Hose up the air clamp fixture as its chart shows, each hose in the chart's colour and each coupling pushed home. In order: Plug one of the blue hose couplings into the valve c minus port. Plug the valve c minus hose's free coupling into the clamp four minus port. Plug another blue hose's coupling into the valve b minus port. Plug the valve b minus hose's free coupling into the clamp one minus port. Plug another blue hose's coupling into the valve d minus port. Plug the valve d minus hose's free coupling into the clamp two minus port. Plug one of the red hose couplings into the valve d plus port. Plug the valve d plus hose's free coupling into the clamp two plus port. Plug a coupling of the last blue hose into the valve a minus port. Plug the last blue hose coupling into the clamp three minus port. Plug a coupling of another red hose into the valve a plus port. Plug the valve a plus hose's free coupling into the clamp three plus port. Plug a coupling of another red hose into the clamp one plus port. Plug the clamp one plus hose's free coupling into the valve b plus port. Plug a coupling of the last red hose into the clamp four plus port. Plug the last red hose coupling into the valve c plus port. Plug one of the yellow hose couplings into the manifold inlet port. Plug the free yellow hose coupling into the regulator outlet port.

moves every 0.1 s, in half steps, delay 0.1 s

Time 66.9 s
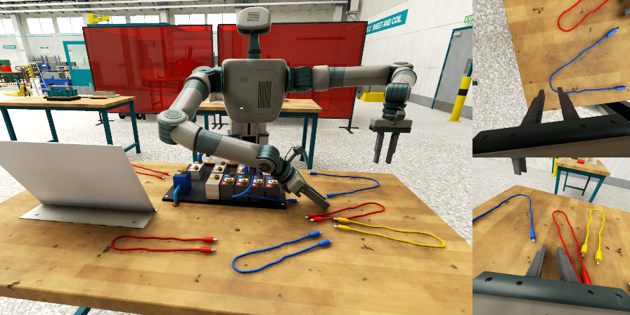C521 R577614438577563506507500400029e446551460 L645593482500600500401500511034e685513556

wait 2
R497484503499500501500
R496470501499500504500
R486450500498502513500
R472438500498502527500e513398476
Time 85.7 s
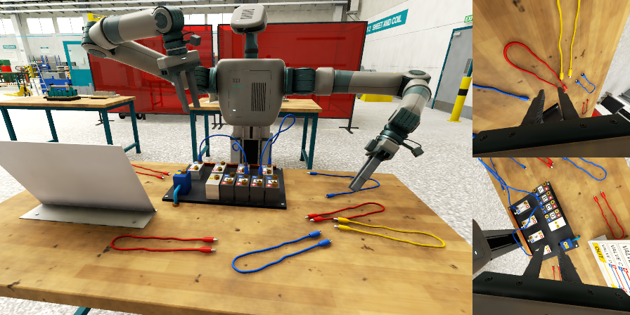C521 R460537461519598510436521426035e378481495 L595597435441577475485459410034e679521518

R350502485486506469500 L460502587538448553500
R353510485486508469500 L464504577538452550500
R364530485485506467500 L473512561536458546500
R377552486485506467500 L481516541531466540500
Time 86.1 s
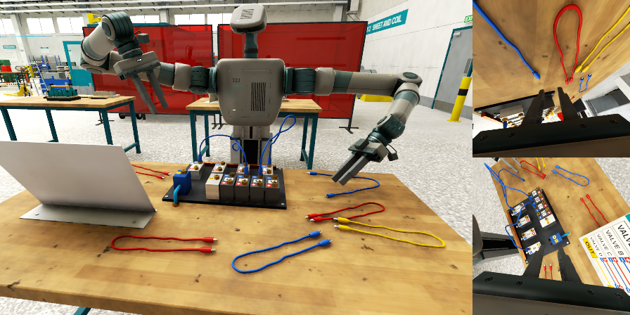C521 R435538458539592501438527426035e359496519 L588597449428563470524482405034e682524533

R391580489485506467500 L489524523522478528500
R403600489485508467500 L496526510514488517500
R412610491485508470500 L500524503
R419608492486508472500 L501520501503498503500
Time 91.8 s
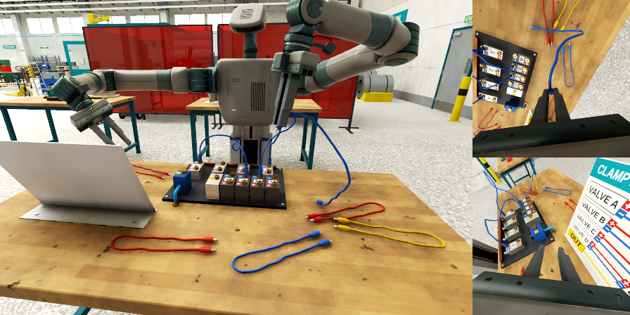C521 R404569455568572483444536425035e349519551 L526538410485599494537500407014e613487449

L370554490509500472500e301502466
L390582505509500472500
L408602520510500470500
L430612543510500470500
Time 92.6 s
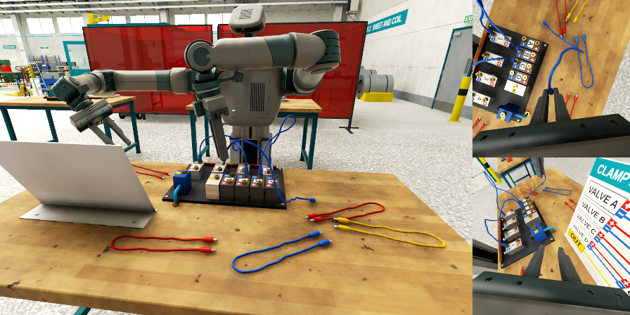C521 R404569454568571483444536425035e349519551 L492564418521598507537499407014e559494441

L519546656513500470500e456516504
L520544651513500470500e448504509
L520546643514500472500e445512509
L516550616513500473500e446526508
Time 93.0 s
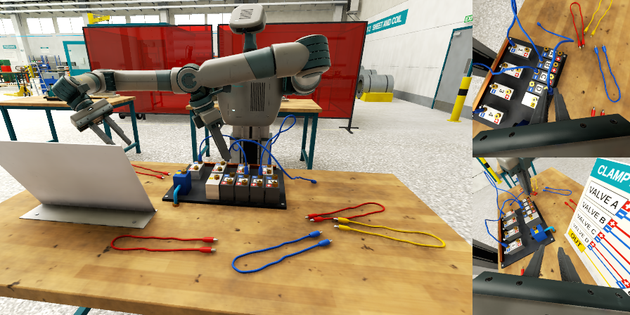C521 R404569455568571483444536425035e349519551 L494573443537592513536499407013e552496442

L513556585511498477500e449542505
L509554550509498486500
L507546527
L504530510501500499500
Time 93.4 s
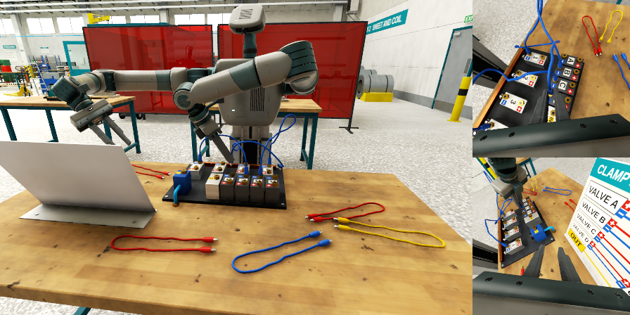C521 R404569455568571483444536425035e349519551 L496583459550585519536499407014e544501443

hold
hold
hold
hold
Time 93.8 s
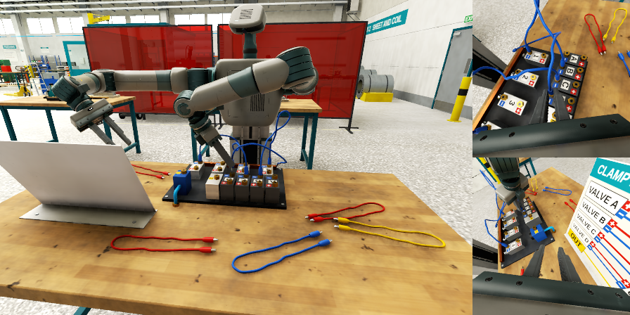C521 R404569455568571483444536425035e349519551 L496587460550584519536500407014e543503443

hold
hold
L504498501
L506498503
hold
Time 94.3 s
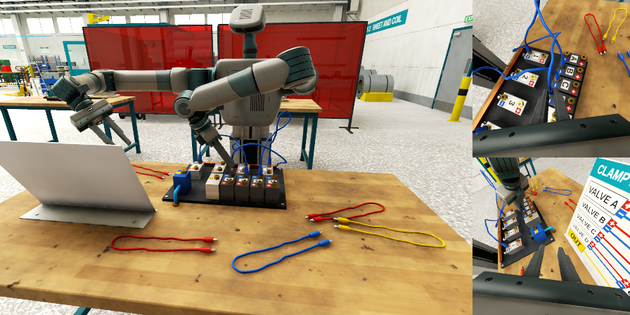C521 R404569455568571483444536425035e349519551 L496587460550584519536500407014e544503443

hold
hold
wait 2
L501502501
L503508503
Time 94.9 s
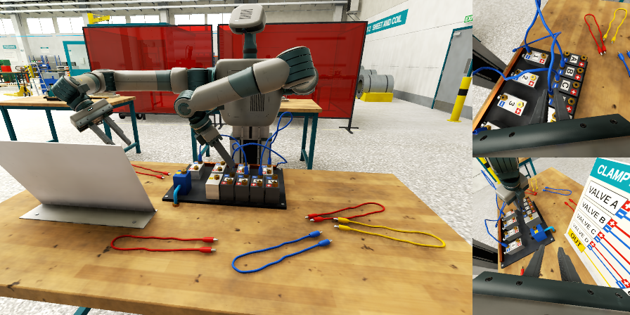C521 R404569455568571483444536425035e349519551 L497587460550584519536500407014e544503443

L503514503
L503516503
L501516501
L501514501
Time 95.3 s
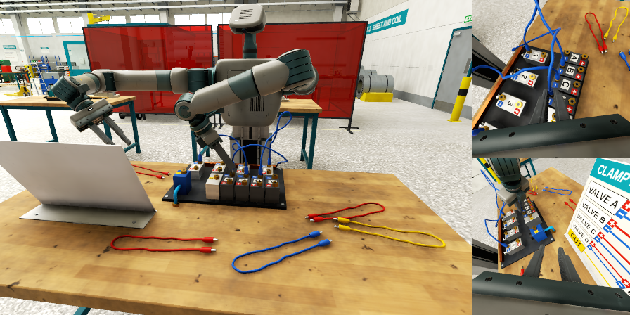C521 R404569455568571483444536425035e349519551 L497589460550584519536500407014e544505443

hold
hold
hold
hold
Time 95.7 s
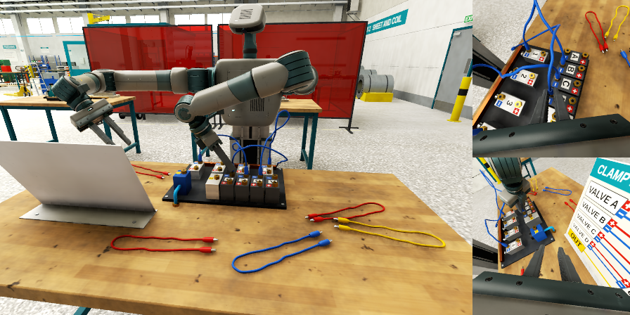C521 R404569455568571483444536425035e349519551 L496591461550584519536500407014e543506443

hold
L504508501
L504514501
L504520501
L504522501
L504524501
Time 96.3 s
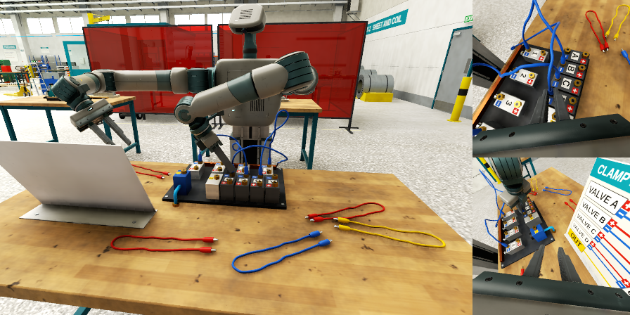C521 R404569455568571483444536425035e349519551 L496592461551584520536500407014e543507442

L504528501
hold
L504520501499500501500
R503498500
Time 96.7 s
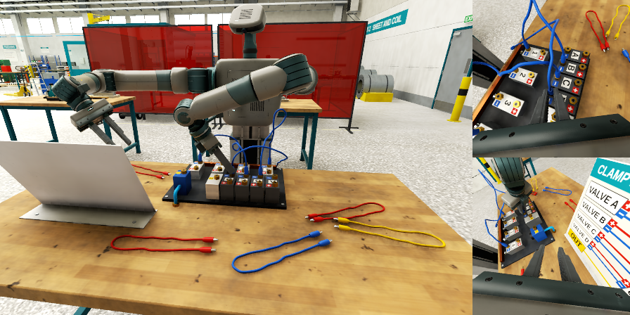C521 R404569455568571483444536425035e349519551 L496593461552583520536500407014e542508443

hold
hold
hold
hold
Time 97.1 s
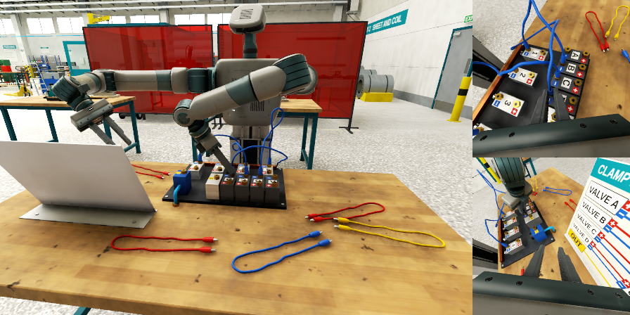C521 R404569455568571483444536425035e349519551 L496593461552583520536500407014e542508443

hold
L504508501
L504500501499500504510
L504498501499500504509
L501492501
L492474500
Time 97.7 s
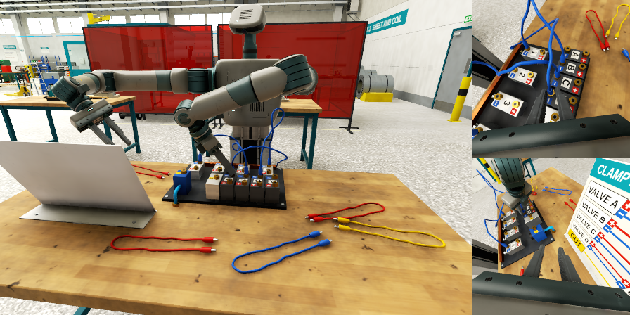C521 R404569454568571483444536425035e349519551 L497594460551584520536500407023e543508442

L480458494
L465432487
L452414483
L446402480e449438531
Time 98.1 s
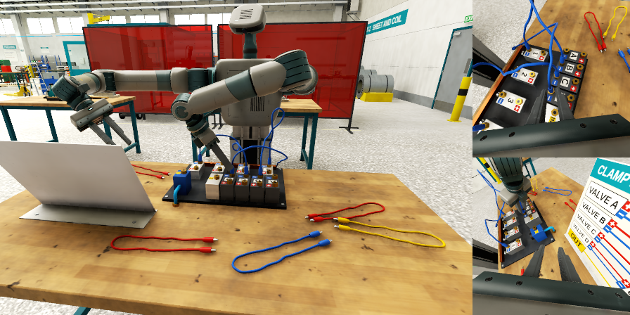C521 R404569455568571483444536425035e349519551 L493587459551584519536500407023e541505443

L445400481500500500512e443428539
L456414484e449438536
L468436490e462464527
L483462494
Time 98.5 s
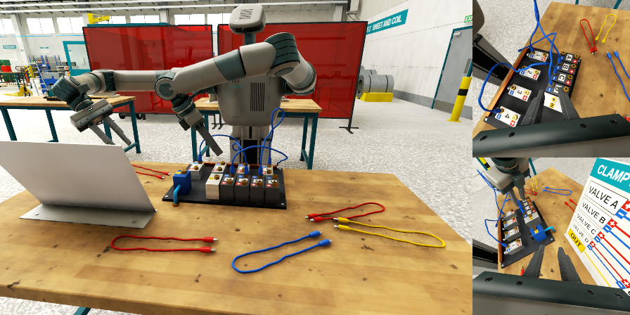C521 R404569455568571483444536425035e349519551 L484571455550584520536500407035e533493449

hold
hold
hold
hold
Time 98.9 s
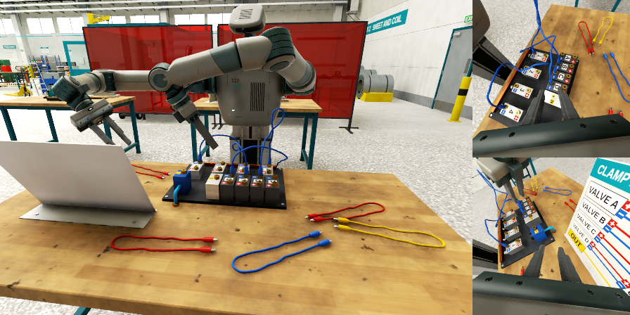C521 R404569455568571483444536425035e349519551 L481566454550584520536500407035e531491451

hold
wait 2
B496500500
B485501500
B471502500
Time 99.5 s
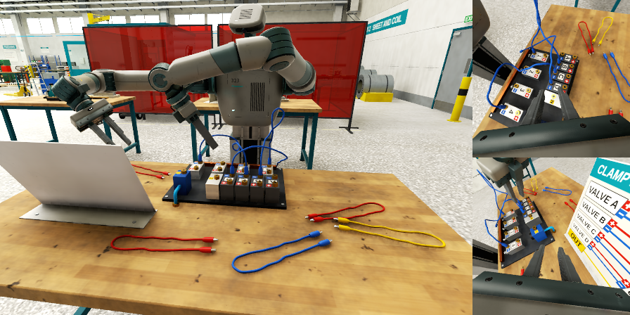C521 R404569455568571483444536425035e349519552 L481567455551584520536500407035e531491451

B457502499
B447503498
B443503499
B445503499
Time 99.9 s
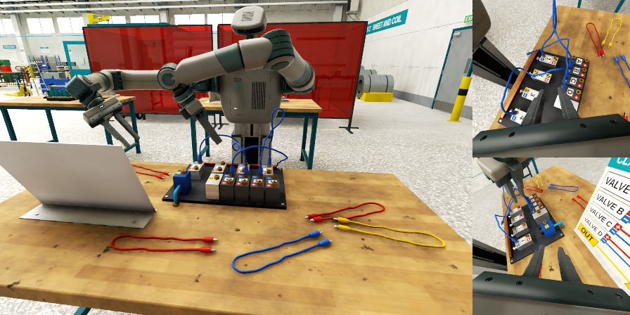C521 R407569472568571483444536426035e352519570 L484566472551584520536500407035e533490468

B452503499
B463502499
B478501500
hold
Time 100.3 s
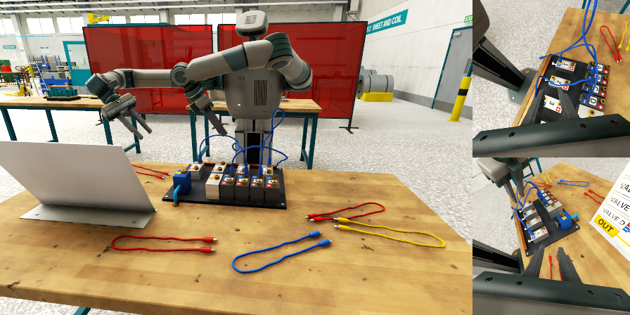C521 R410568494568571482443535426035e355519589 L488566493551584519536500407035e536491489

hold
hold
hold
hold
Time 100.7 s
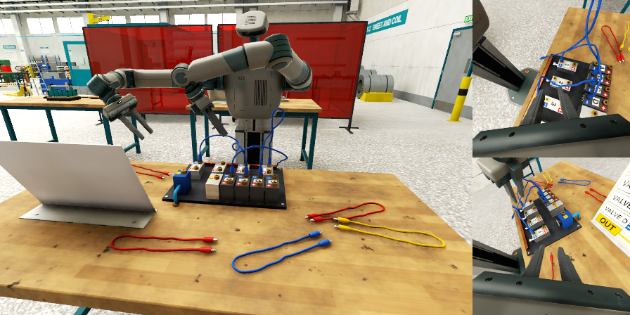C521 R410570494568571483443536426035e356519591 L488567493551584520536500407035e537491490

hold
hold
hold
R516480504496492504500 L509486494500488503500
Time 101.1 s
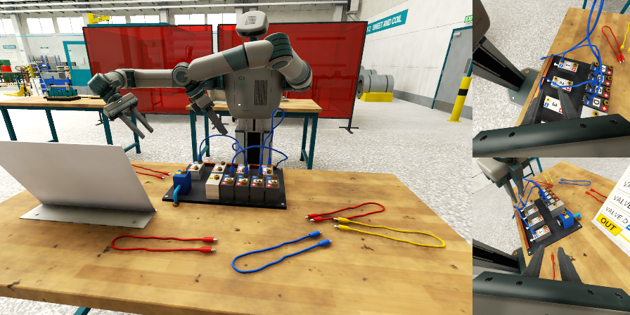C521 R410569496568571482443535426035e356519592 L488566495551584519536500407035e537491491

R534456512491484508500 L518470490497474506500
R562432520486472517500 L531448483497456508500
R587422526481462521500 L541436476496442510500
R613434532480454522500 L550430468499430510500
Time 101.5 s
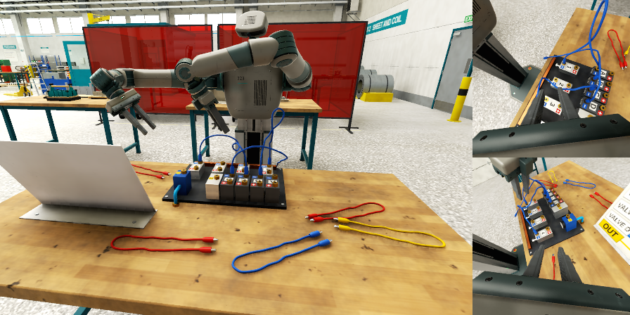C521 R415563496566574485448530420035e356518591 L490562493546585524547500412035e543488489

R630454538480450522500 L557432461501424507500
R644478544480448522500e515472421 L563448455506420506500
R652490546481446521500 L571464450508420503500
R655496547481446521500 L580480447511420500500
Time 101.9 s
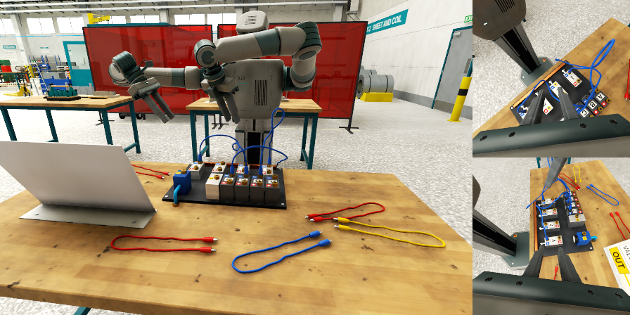C521 R436555502558581493470513406035e357514580 L499551486527587541580503440035e562483485

R657498548483444520500 L585490444516422499500e613512487
R657500548484444515500 L588496441520422495500e608522490
R657500548486442514500 L585498441523424495500
R655500549489442514500e592452340 L585502444527426490500
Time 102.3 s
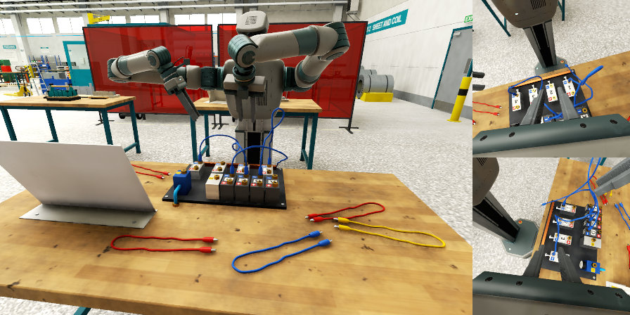C521 R462554510548588502502501400035e363507559 L512549476504583556599505484035e583484482

R657498548490442513500e613448335 L584508446530428490500
R657498548490442513500e634448337 L580520450534430486500
R655500547491440511500e653454344 L573534454537432486500
R650510546493440510500e669468356 L563552464540436486500
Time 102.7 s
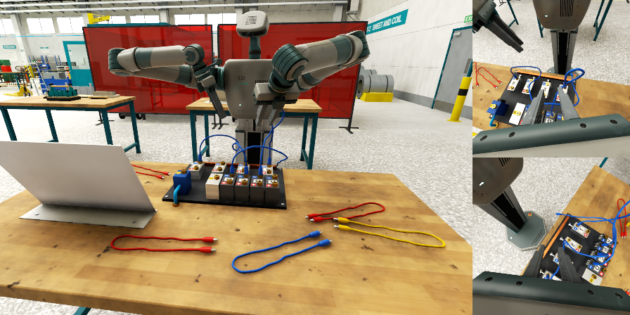C521 R489555517538592511536496407035e382498531 L526550466482573566596498529035e599491482

R642524545496440507500e672486373 L551560469540440486500
R627550541497440506500 L540558478534452489500
R613578538499440504500 L527546485527464490500
R597604533499440504500 L516528493516480493500
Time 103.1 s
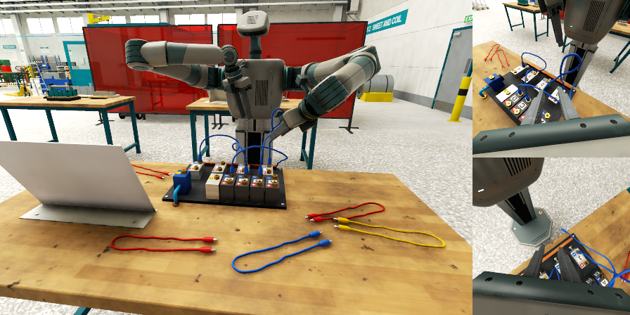C521 R514558524526594519567496426035e411493507 L536560459462559571579480558035e608502481

R589620530501440504500e643590432
R585628529503440503500e642596447 L500502503501498499500
R582628529504440501500e632602460
R579626526506440500500e628604473
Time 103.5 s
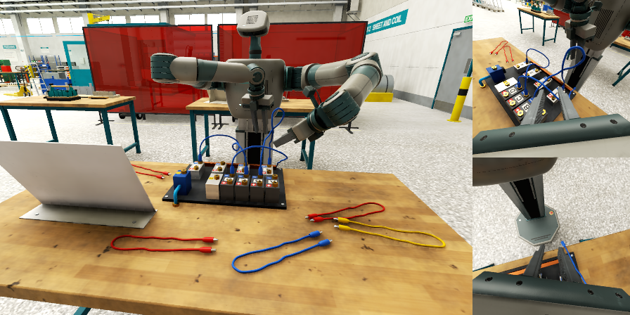C521 R530578529515595528589500455035e438506494 L538564458457555572573474564035e610505481

R572618522507442499500
R556602515507446499500 L497498503
R538582505506454497500
R520558497503468497500
